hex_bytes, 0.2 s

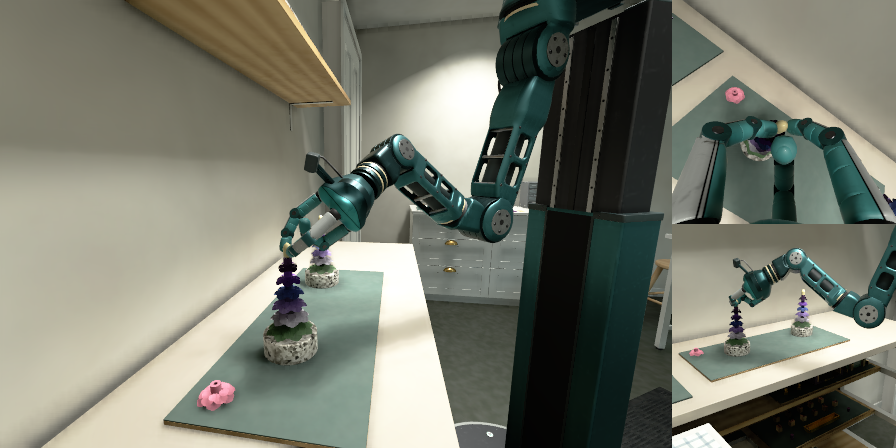R -72 129 484, -75 66 -3, 0 4 100, 18, tips 0 -17 144, 10 6 153, 19 -11 99. Camera 1149, 0 18 98, 100 1 0

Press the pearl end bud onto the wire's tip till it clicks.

800801800800800800E79800800800800800800800800800
